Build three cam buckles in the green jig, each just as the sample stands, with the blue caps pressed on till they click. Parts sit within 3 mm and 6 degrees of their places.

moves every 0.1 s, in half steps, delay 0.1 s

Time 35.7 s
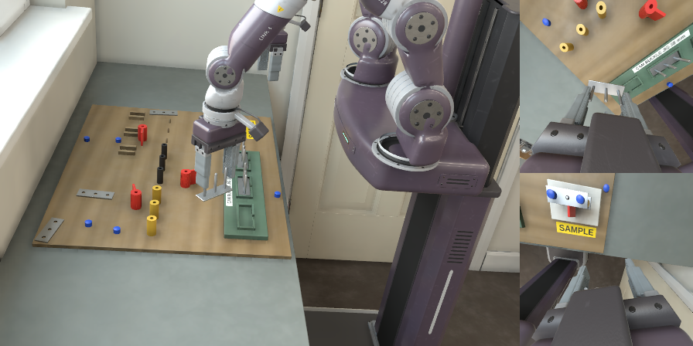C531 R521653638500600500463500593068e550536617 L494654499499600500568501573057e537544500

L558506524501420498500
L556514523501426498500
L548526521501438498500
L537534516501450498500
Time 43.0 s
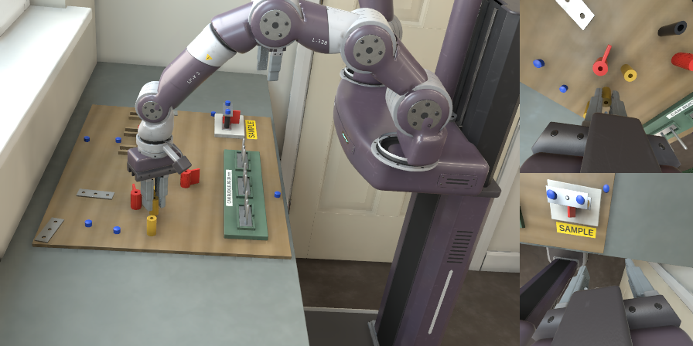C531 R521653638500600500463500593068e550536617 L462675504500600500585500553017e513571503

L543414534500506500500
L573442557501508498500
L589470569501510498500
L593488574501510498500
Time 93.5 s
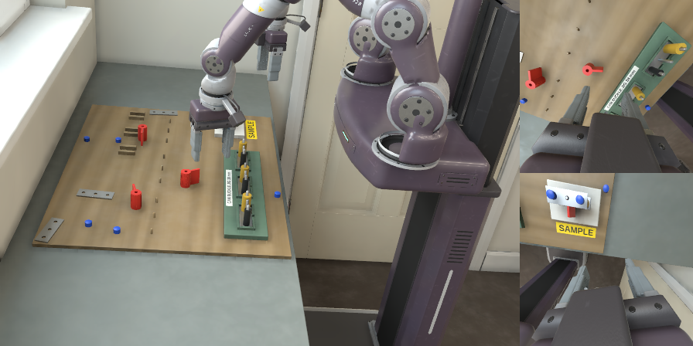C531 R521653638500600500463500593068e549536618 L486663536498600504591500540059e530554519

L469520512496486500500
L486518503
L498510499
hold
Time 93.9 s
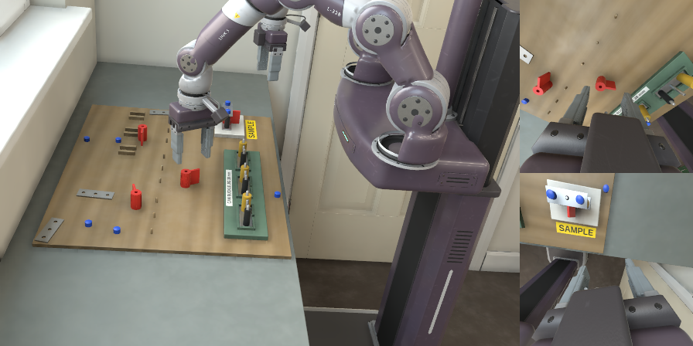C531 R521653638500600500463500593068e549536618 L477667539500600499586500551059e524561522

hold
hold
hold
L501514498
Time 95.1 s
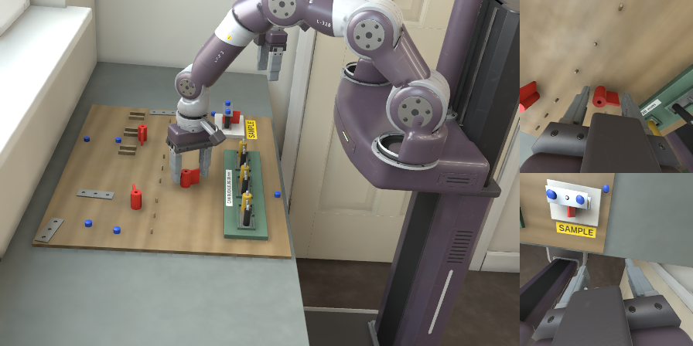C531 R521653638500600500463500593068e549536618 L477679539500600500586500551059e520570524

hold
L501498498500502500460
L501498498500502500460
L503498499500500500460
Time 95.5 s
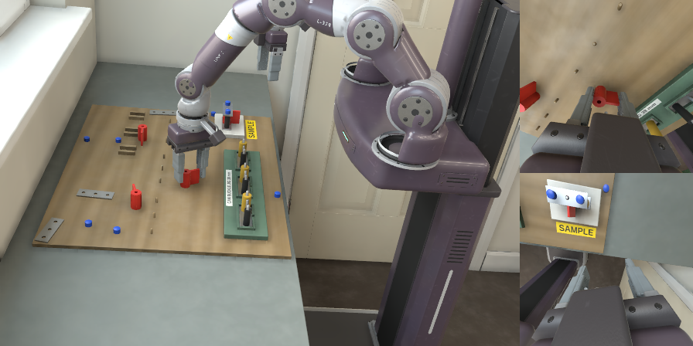C531 R521653638500600499463500593068e549536618 L477679539500600500586500550044e520570524

L503498499500498500490
L501498498500500500490
L501498498500500500490
hold
hold
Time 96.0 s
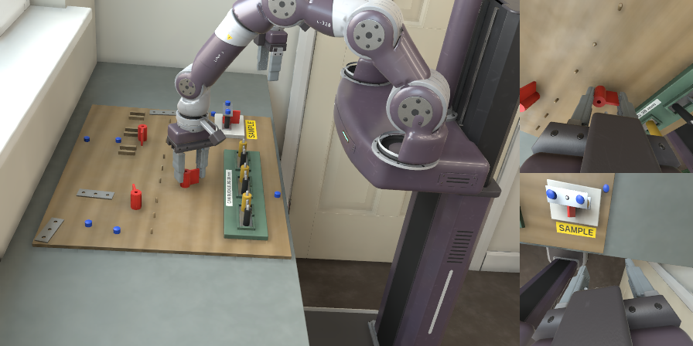C531 R521653638500600499463500593068e549536618 L477679539500600500586500551044e520570524

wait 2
L501484498
L501466498
L504440498502502501500
L508418498502506501500
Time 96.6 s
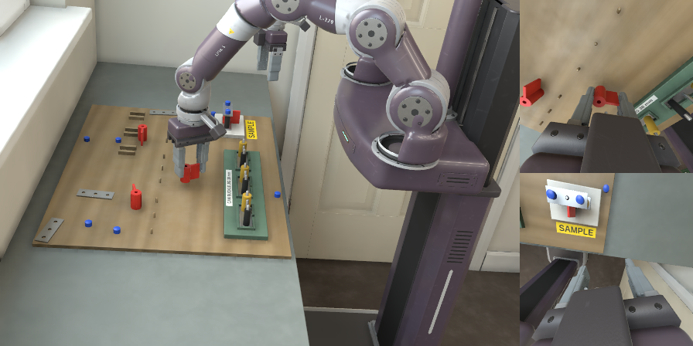C531 R521653638500600499463500593068e549536618 L477674539500600500586500551044e521567523

L535418496501516498500
L565432493499530497500
L586456490498540499500
L599480488498542499500
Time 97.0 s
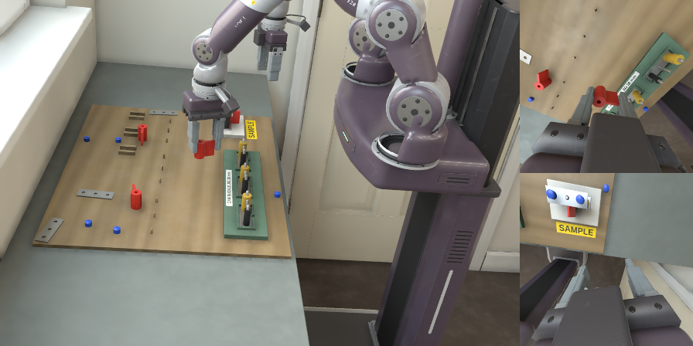C531 R521653638500600499463500593068e549536618 L487658538499600500593501536044e531553521

L594496488498538499500
L583506491499532497500
L566512492499524497500
L551516494501516498500
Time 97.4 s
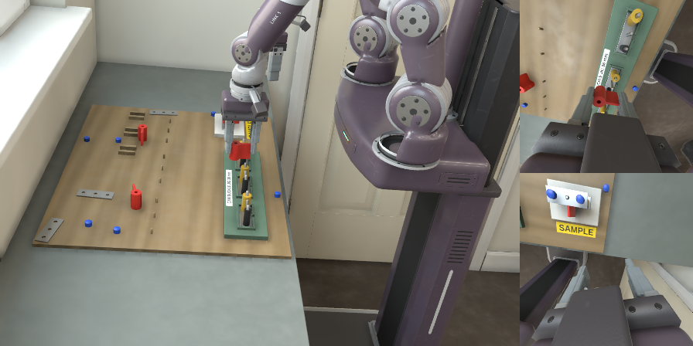C531 R521653638500600499463500593068e549536618 L506658536500600499600500510044e542545519

L530516497
L514512497500502500500
L507506497
hold
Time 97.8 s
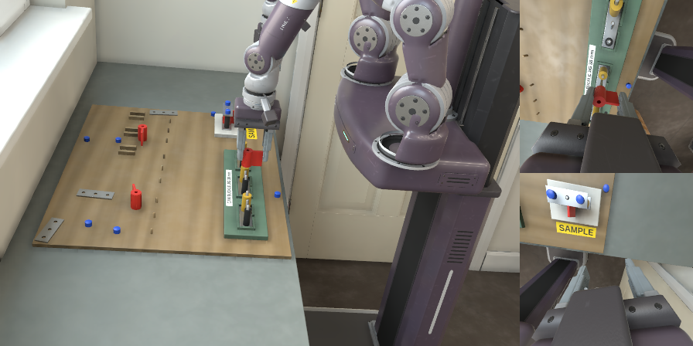C531 R521653638500600499463500593068e549536618 L511662535500600500600500504044e544545520

hold
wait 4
L499504497500502500500
L499510497
L499514497
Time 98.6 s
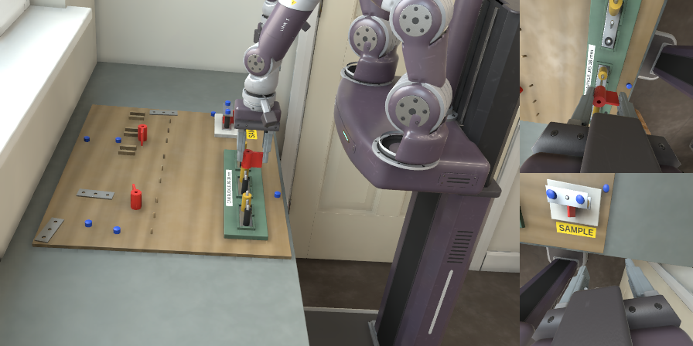C531 R521653638500600499463500593068e549536618 L511663535500600500600500503044e543546520

L501514498
L502510497
L504506498
hold
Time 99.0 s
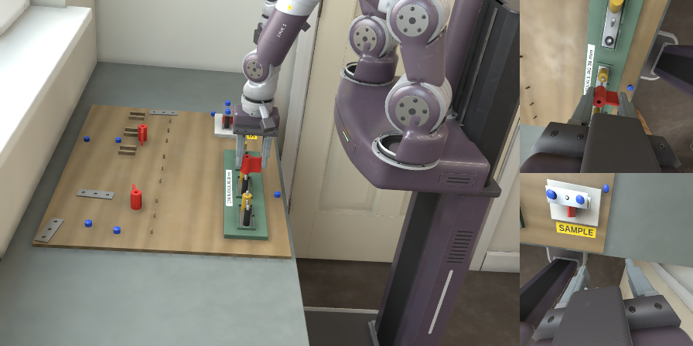C531 R521653638500600499463500593068e549536618 L511666535500600500600500503044e541548521

L501498498
hold
hold
L501508498
L501518498
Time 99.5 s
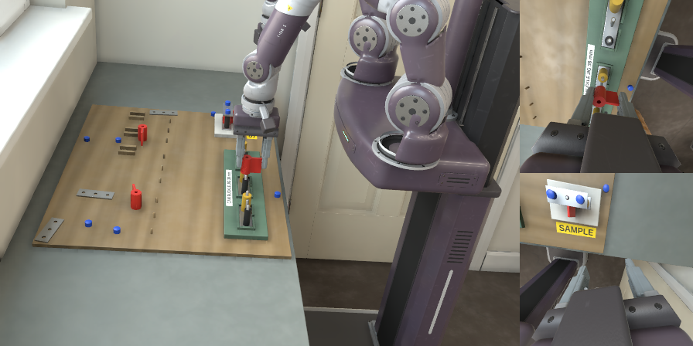C531 R521653638500600499463500593068e549536618 L511666535500600500600500503044e541548521

L501528498
L501534498
L501530498
L503524499
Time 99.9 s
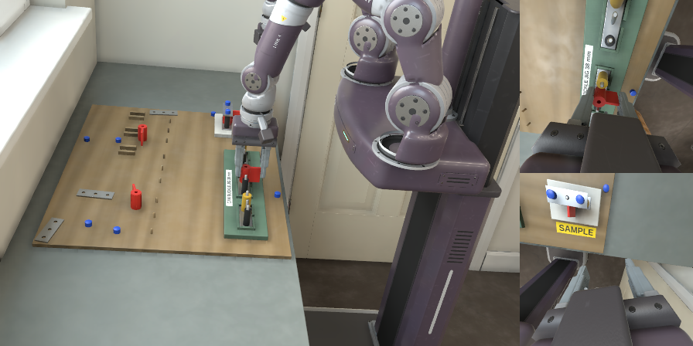C531 R521653638500600499463500593068e549536618 L511673535501600500600499503044e538552523

L504516498
L502508497
L501502498
hold
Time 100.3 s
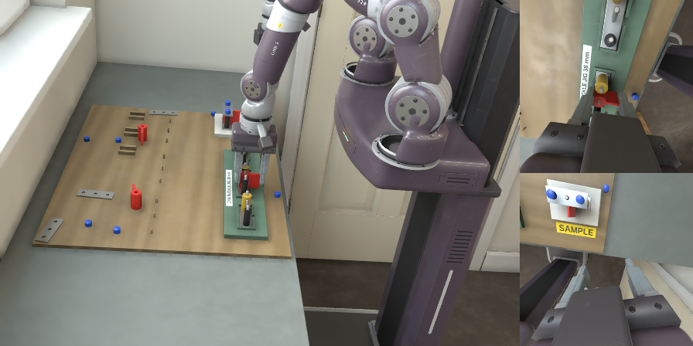C531 R521653638500600500463500593068e549536618 L511676535500600500600500503044e536555524

hold
L503500499500500500511
hold
hold
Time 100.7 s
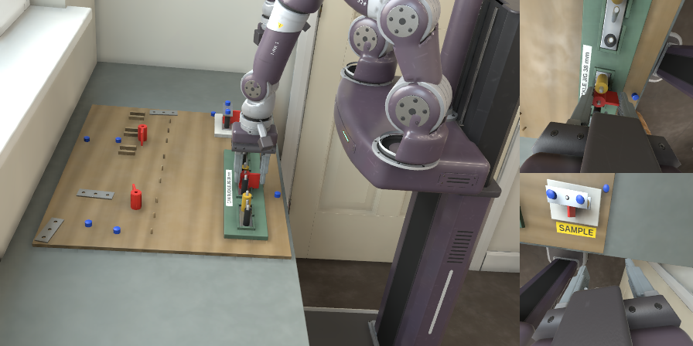C531 R521653638500600499463500593068e549536618 L511676535500600500600500503055e536555524

hold
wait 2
L501482498502500501504
L498464496502498501500
L484446492503486499500
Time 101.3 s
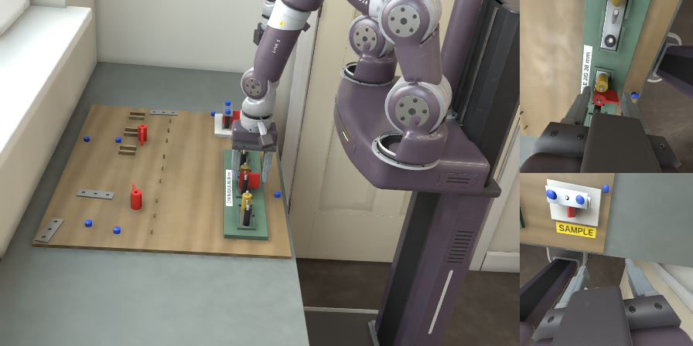C531 R521653638500600499463500593068e549536618 L511673535500600500600500504059e536554523

L462438486503468499500
L437454480504448500500
L419478476508430503500
L415494473507422504500
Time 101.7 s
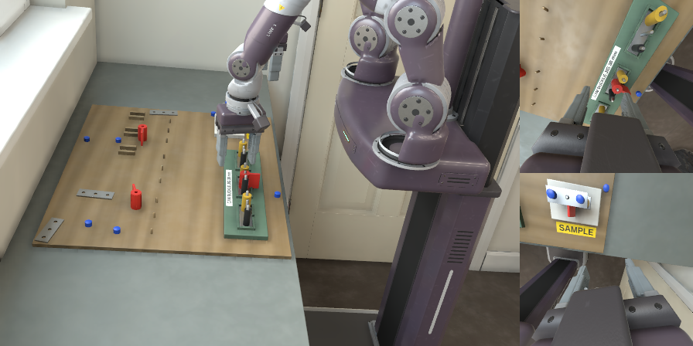C531 R521653638500600499463500593068e549536618 L500663532499600503594500534059e538548518

L416498472506420506500
L419498471506418509500
L422498473506416509500
L421498472504416509500
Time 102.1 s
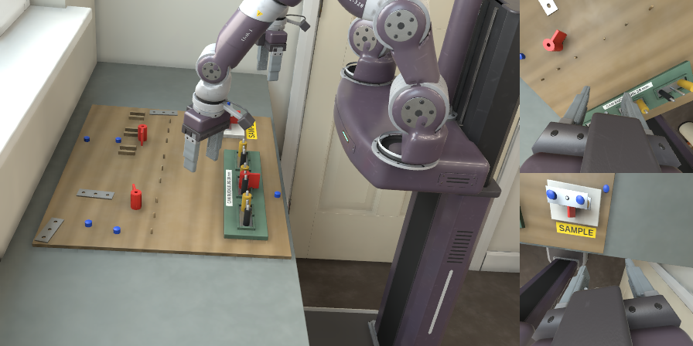C531 R521653638500600500463500593068e549536618 L481662526492599506556500583059e531552513

L419498471501418510500
L415500471501420510500
L417504470501426510500
L428512472499440509500
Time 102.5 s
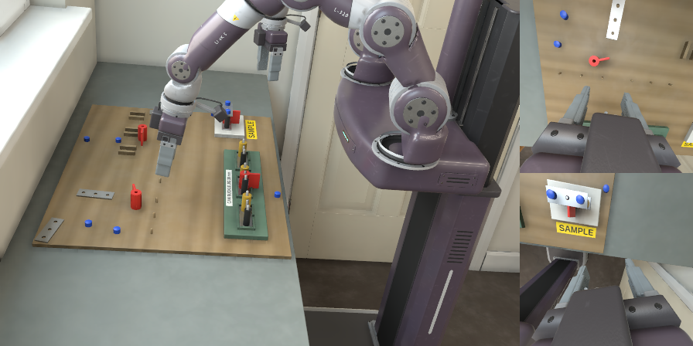C531 R521653638500600500463500593068e549536618 L463662520484599500497500600059e523558512

L439518477497456508500
L462520486497474505500
L484518492498488503500
L495510497
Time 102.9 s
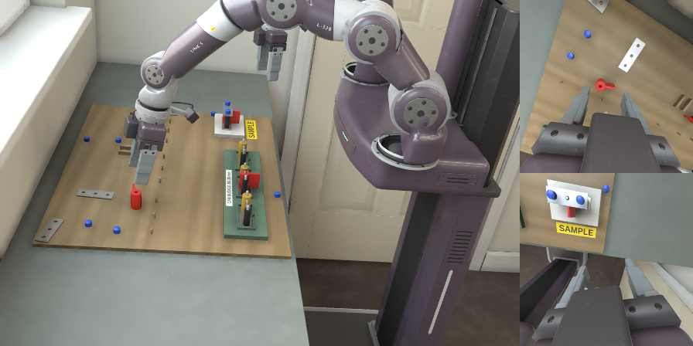C531 R521653638500600500463500593068e549536618 L451666516481598493468501595059e517567511

hold
hold
hold
hold
L499514497
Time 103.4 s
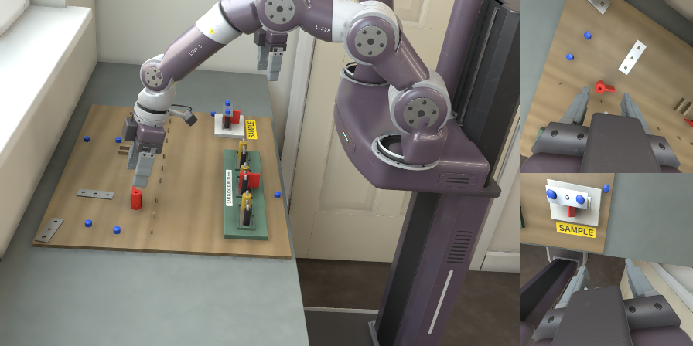C531 R521653638500600500463500593068e549536618 L451667516480598493468501595059e516568512

L498532496502500501500
L496542495
L497546493
L498536496
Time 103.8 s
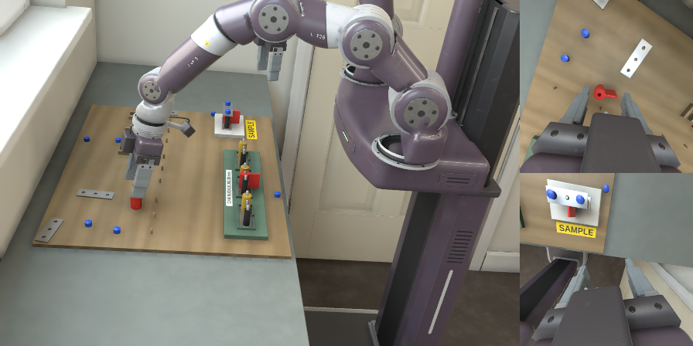C531 R521653638500600500463500593068e549536618 L450675515480598493468500595059e514573511

L499522497
hold
hold
L503498499
hold
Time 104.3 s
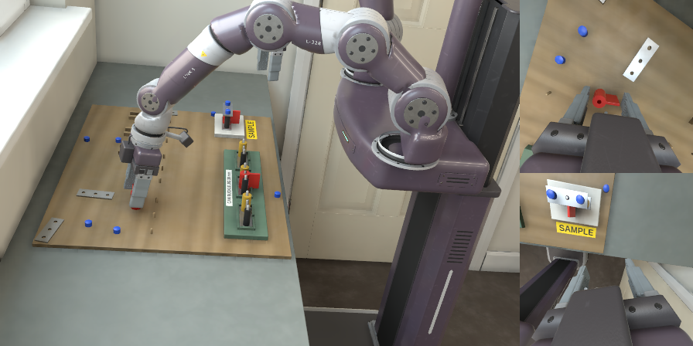C531 R521653638500600500463500593068e549536618 L449679515480598493468500595059e512577511

L501498498500500500460
L501498498500500500460
L503498499500500500460
L503498499500500500490
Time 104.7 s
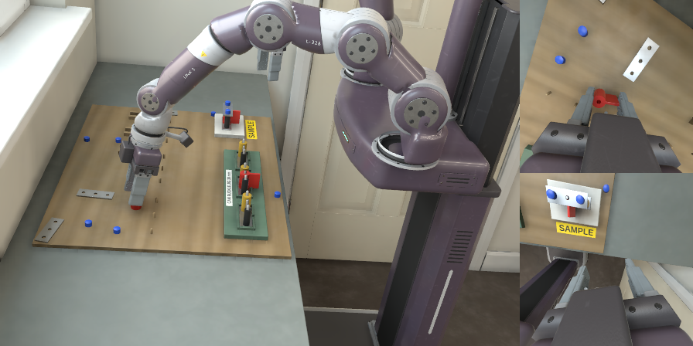C531 R521653638500600500463500593068e549536618 L449679515480598493468500595044e512577511

L501498498500500500490
L500498500500500500490
hold
L503498499
hold
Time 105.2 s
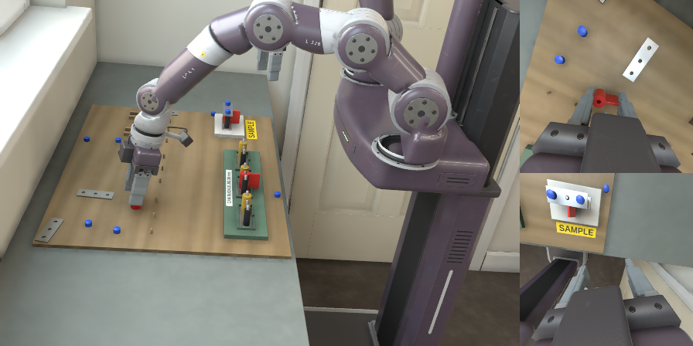C531 R521653638500600500463500593068e549536618 L449679515480598493468500595044e512577511

hold
hold
L501482498
L501462498
L503434499502506501500
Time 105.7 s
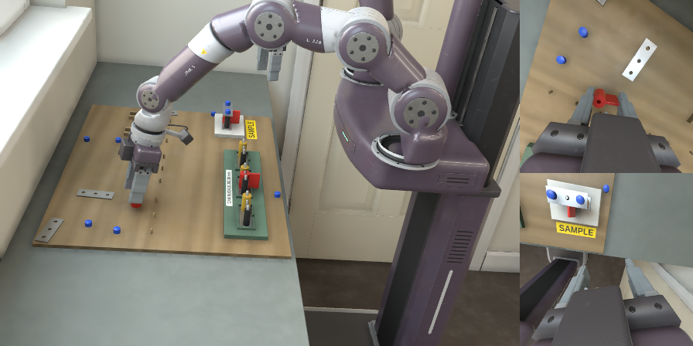C531 R521653638500600500463500593068e549536618 L449677515480598493468500595044e512576511

L513414498500514500500
L539418494501534498500
L566436492501556498500
L585462489500570500500
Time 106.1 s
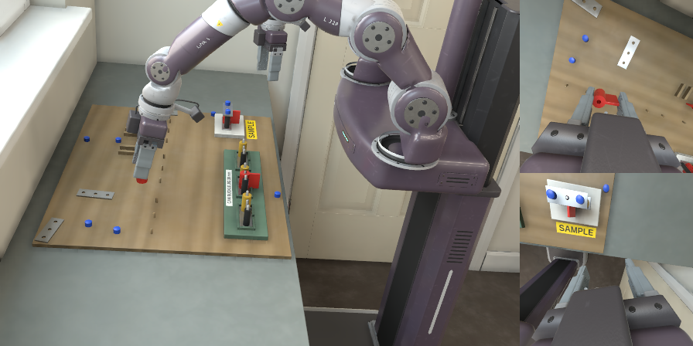C531 R521653638500600499463500593068e549536618 L455661514479598498487499599044e519563509

L590484488498578499500
L590496488499580497500
L587500488499580497500
L587500488499582497500
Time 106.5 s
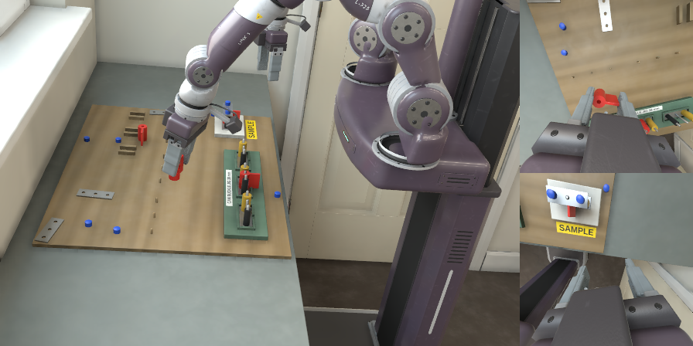C531 R521653638500600499463500593068e549536618 L474657512481598509544500590044e530551505

L589498489499584497500
L592498489500582500500
L593500487500578500500
L590504488499570497500
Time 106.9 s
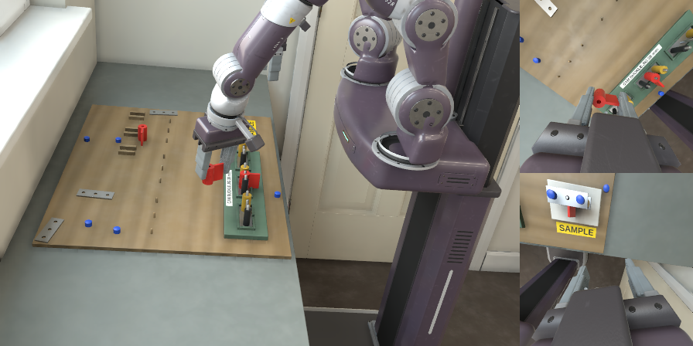C531 R521653638500600499463500593068e549536618 L493657510490598518588501548044e539546500

L583506488499560497500
L567512490500544500500
L555516491500530500500
L534516495498516499500
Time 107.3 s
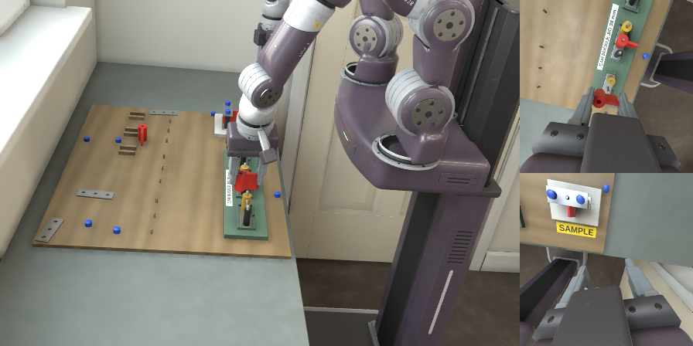C531 R521653638500600499463500593068e549536618 L509659507498598520600500509044e546544498

L517514496499506497500
L507508497
hold
hold
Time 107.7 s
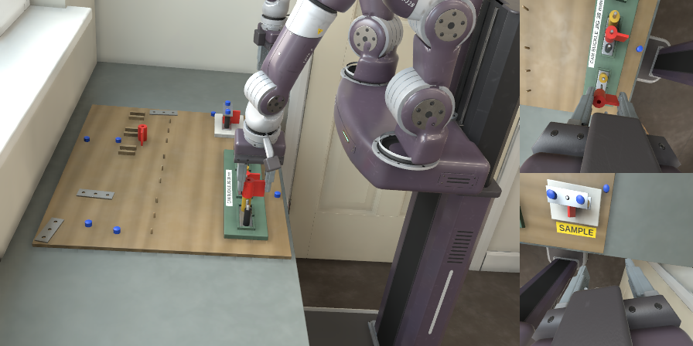C531 R521653638500600500463500593068e549536618 L512662507500598520600499504044e546546498

hold
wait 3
L502504501502502501500
L502510504502504501500
L503512502
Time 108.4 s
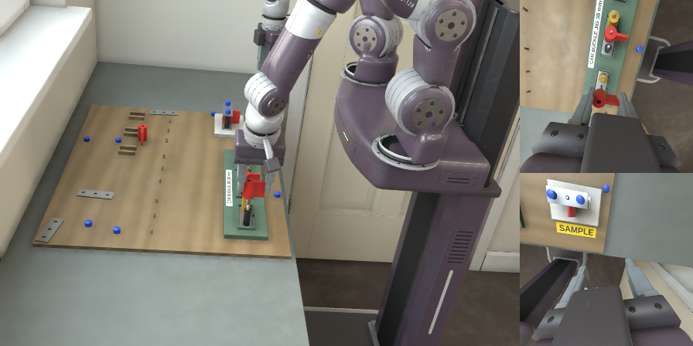C531 R521653638500600500463500593068e549536618 L512663507500598521600499503044e546546498

L503514502
L504510500
L503506499
hold
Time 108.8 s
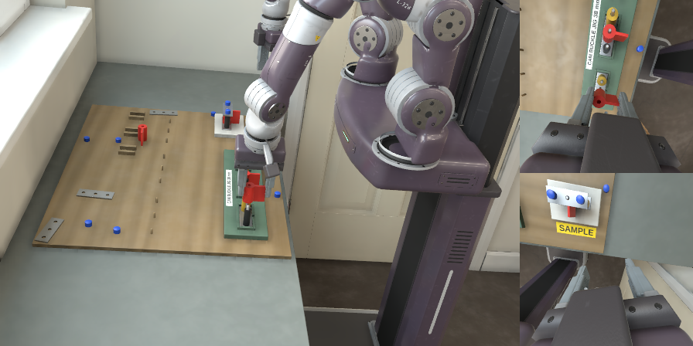C531 R521653638500600500463500593068e549536618 L513666508500598521600499503044e545548498

hold
hold
L501508498
L503518499
L503528499
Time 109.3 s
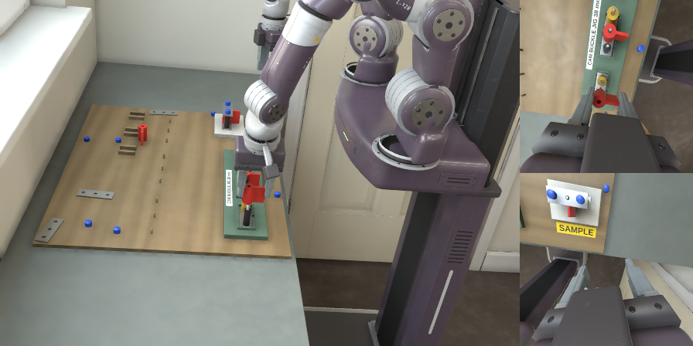C531 R521653638500600500463500593068e549536618 L512667507500598521600499502044e544549498

L501532498
L501530498
L503524499
L503516499
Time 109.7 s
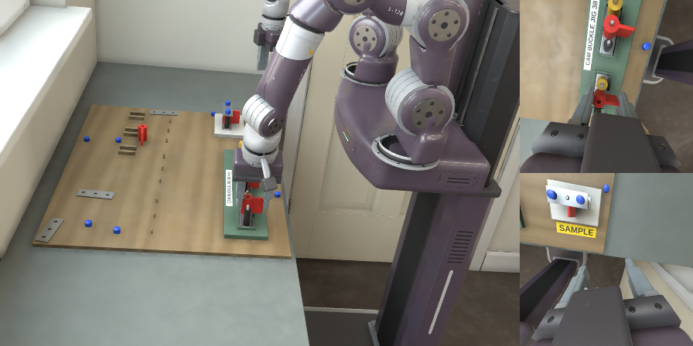C531 R521653638500600500463500593068e549536618 L512674507500598521600499503044e540554498

L501508498
hold
hold
hold
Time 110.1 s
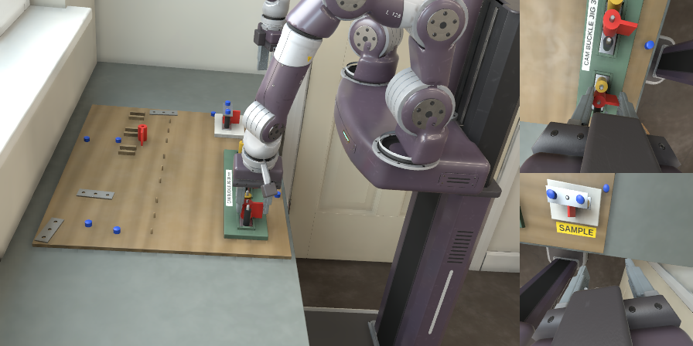C531 R521653638500600500463500593068e549536618 L512676508500598521600500503044e539556497

L503500499500502500511
hold
hold
hold
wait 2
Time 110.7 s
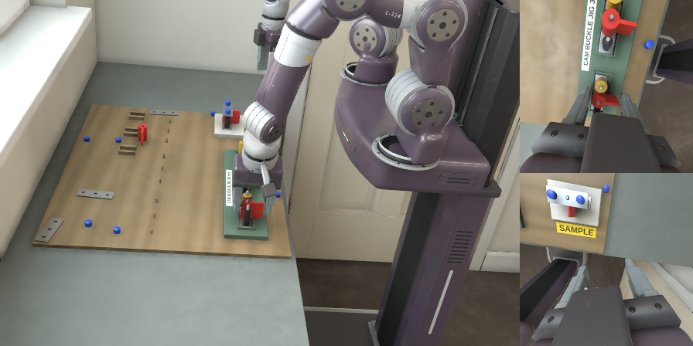C531 R521653638500600500463500593068e549536618 L513676508500598521600500502055e539556498

R488500488500502500491 L500484500
R468502476e490502496 L501466498500498500500e510470499
R444506458500504504500e469512481 L504440490499490502500e525450497
R421508442499508506500e455516474 L505424477497480501500e544440494
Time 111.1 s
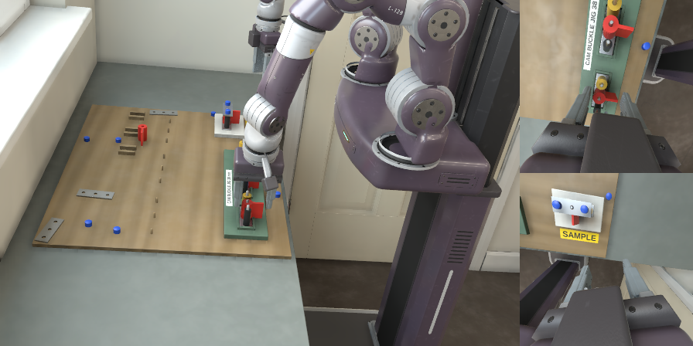C531 R516653634499600499464500593059e547536616 L513671507499598520600500504055e540553498

R408510431497510508500 L515440446494462499500
R405510429497510508500 L522466415490446496500
R400510426496512510500 L524478404489436495500
R397510427495512511500 L525484403490430494500
